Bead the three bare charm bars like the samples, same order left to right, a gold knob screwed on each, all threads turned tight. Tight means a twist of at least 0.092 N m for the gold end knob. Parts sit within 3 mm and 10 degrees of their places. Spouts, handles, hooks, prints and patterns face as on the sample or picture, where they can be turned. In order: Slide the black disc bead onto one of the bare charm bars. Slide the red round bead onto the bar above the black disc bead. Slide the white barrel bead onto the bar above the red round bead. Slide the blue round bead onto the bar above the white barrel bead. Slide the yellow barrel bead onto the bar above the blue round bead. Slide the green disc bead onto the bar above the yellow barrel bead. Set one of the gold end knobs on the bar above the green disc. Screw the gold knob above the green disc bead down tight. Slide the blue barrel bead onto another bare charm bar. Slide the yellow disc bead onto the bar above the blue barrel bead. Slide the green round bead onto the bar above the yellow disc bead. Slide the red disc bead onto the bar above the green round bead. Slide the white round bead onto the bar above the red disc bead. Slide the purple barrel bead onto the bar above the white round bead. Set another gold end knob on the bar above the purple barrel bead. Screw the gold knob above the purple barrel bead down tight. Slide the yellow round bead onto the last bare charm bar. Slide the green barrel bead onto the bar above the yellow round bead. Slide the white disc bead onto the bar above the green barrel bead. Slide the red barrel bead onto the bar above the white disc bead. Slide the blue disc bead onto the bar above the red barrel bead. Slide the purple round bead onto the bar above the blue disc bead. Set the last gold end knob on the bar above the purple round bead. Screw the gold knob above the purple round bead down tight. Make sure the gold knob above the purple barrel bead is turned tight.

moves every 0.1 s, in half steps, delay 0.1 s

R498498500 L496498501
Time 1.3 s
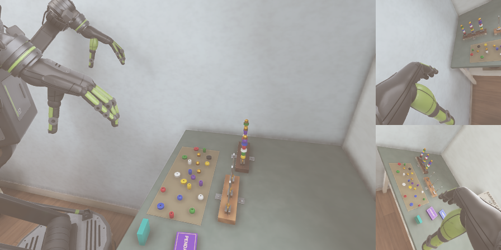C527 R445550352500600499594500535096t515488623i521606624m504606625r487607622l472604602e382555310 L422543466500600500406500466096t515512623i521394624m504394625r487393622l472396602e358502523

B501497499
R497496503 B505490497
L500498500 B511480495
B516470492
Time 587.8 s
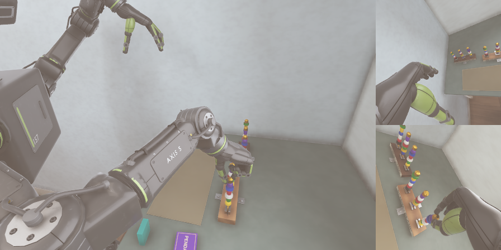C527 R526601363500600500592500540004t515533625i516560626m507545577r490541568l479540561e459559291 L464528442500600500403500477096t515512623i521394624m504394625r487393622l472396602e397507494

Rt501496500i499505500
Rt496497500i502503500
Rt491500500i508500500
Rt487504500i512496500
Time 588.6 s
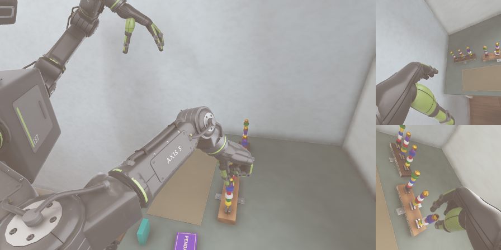C527 R526601363500600500592500540001t502535625i529557626m507545577r490541568l479540561e459559291 L464528441500600500403500477096t515512623i521394624m504394625r487393622l472396602e397507494

Rt506504500
R498498501i497498500
Rt505502500
Rt506502499i497499499
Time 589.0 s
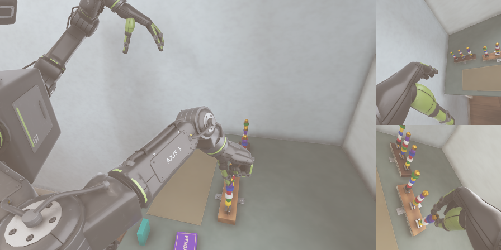C527 R526601363500600500592500540000t505537625i525555626m507545577r490541568l479540561e459559291 L464528441500600500403500477096t515512623i521394624m504394625r487393622l472396602e397507494

Rt507502499i496500499
Rt508502499i495500499
Rt508503499i495499499
Rt508503499i495497499
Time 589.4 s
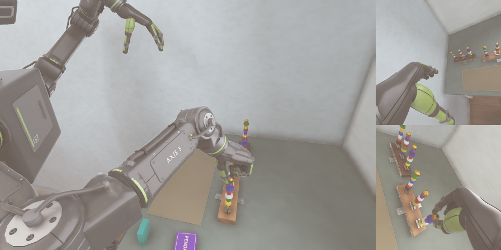C527 R526601363500600500592500540003t509534625i520559626m507545577r490541568l479540561e459559291 L464528442500600500403500477096t515512623i521394624m504394625r487393622l472396602e397507494

Rt508504499
Rt505500500i498500500
Rt503498500i499503500
Rt501496500i499505500
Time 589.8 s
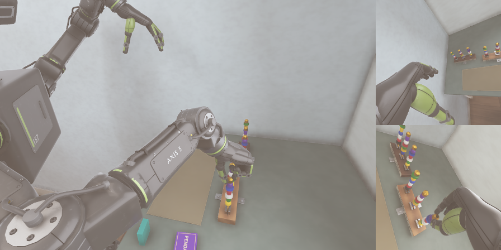C527 R526601363500600500592500540006t516532625i515560626m507545577r490541568l479540561e459559291 L464528441500600500403500477096t515512623i521394624m504394625r487393622l472396602e397507494

Rt498496499i501504499
Rt493499500i507501500
Rt488503500i511497500
Rt488506500i512494500
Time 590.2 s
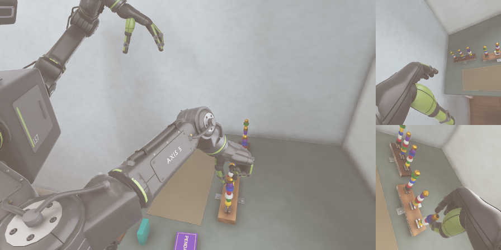C527 R526601363500600500592500540011t512529625i520564626m507545577r490541568l479540561e459559291 L464528441500600500403500477096t515512623i521394624m504394625r487393622l472396602e397507494

Rt493507500i507493500
Rt499507500i501494499
Rt504507500i497494499
Rt505506499i495494498
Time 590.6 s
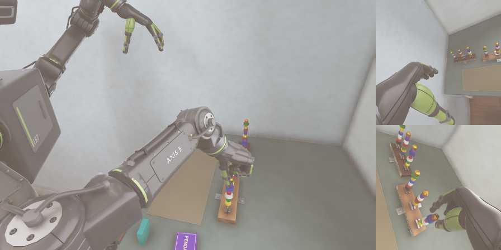C527 R526601363500600500592500540000t503537625i528556626m507545577r490541568l479540561e459559291 L464528441500600500403500477096t515512623i521394624m504394625r487393622l472396602e397507494

Rt505503499i497497499
Rt505502499i498499499
Rt505502500i497499500
Rt507502500i496499500
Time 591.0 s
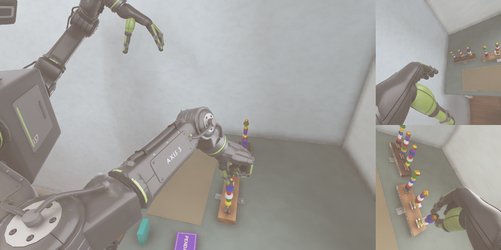C527 R526601363500600500592500540000t505537625i525555625m507545577r490541568l479540561e459559291 L464528441500600500403500477096t515512623i521394624m504394625r487393622l472396602e397507494

Rt507502499i495499499
Rt508502499i495499499
Rt508503499i495498499
Rt508504499
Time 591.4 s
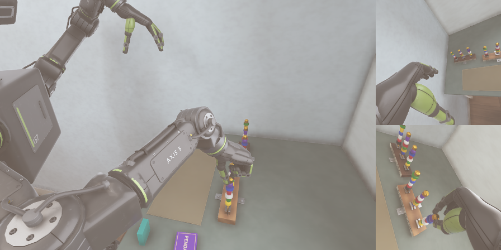C527 R526601363500600500592500540004t510533625i519559626m507545577r490541568l479540561e459559291 L464528442500600500403500477096t515512623i521394624m504394625r487393622l472396602e397507494

hold
Rt503499500i499502500
Rt502496500i499505500
Rt500496500
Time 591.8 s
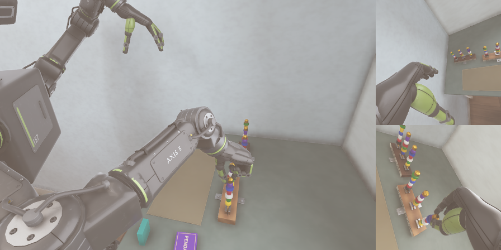C527 R526601363500600500592500540006t516532625i516561626m507545577r490541568l479540561e459559291 L464528442500600500403500477096t515512623i521394624m504394625r487393622l472396602e397507494

Rt495497500i504503500
Rt489501500i509499500
Rt487505500i512495500
Rt491507499i509493499
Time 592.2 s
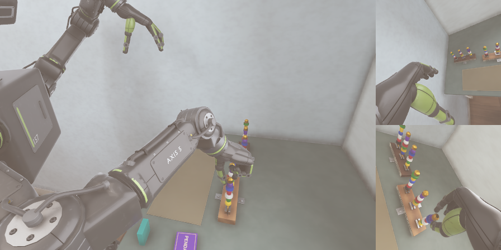C527 R526601363500600500592500540010t509529625i522564626m507545577r490541568l479540561e459559291 L464528441500600500403500477096t515512623i521394624m504394625r487393622l472396602e397507494

Rt497507499i504493499
Rt502507500i498494499
Rt505506500i496494499
Rt505504500i496496499
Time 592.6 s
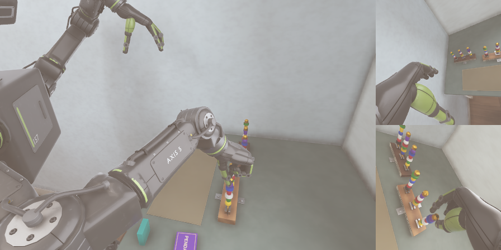C527 R526601363500600500592500540000t503537625i527555625m507545577r490541568l479540561e459559291 L464528441500600500403500477096t515512623i521394624m504394625r487393622l472396602e397507494

hold
Rt505502499i497499499
Rt506502499i496499499
Rt508501499i496499499
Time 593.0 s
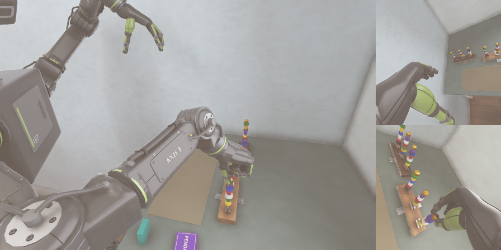C527 R526601363500600500592500540000t505537625i524556625m507545577r490541568l479540561e459559291 L464528441500600500403500477096t515512623i521394624m504394625r487393622l472396602e397507494

Rt508502499i495499499
Rt508503499i495498499
Rt508504499i496497499
hold
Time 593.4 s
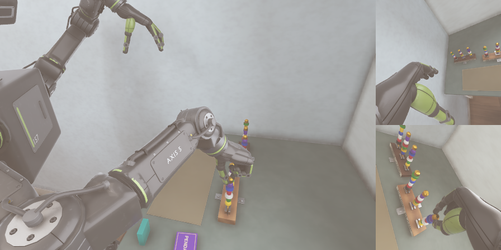C527 R526601363500600500592500540004t512533625i518559626m507545577r490541568l479540561e459559291 L464528442500600500403500477096t515512623i521394624m504394625r487393622l472396602e397507494

Rt503500500i498501500
Rt502497500i499504500
Rt501496500i499505500
Rt498497500i502503500
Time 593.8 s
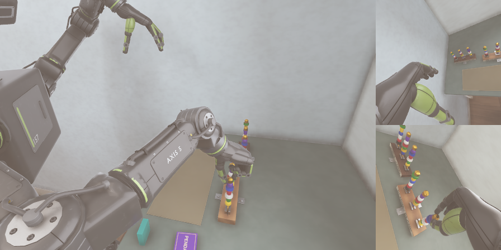C527 R526601363500600500592500540007t516531625i516562626m507545577r490541568l479540561e459559291 L464528442500600500403500477096t515512623i521394624m504394625r487393622l472396602e397507494

Rt492499500i507500500
Rt488503500i512496500
Rt488506500i511494500
Rt494507500i506494500
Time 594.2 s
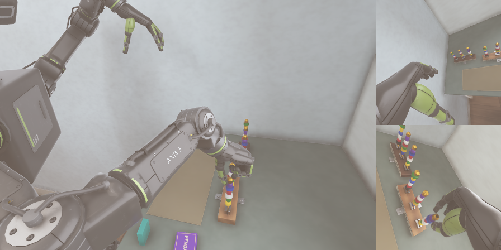C527 R526601363500600500592500540008t506530625i525562626m507545577r490541568l479540561e459559291 L464528441500600500403500477096t515512623i521394624m504394625r487393622l472396602e397507494

Rt500507499i499494499
Rt505507499i496494499
Rt505506499i496494498
R498498501t505503500i498497499
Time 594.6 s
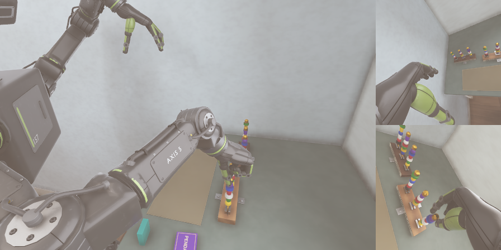C527 R526601363500600500592500540000t504538625i526555626m507545577r490541568l479540561e459559291 L464528441500600500403500477096t515512623i521394624m504394625r487393622l472396602e397507494

Rt505502500i498498499
Rt506502500i497499500
Rt507501499i496499499
Rt508501499i495499499
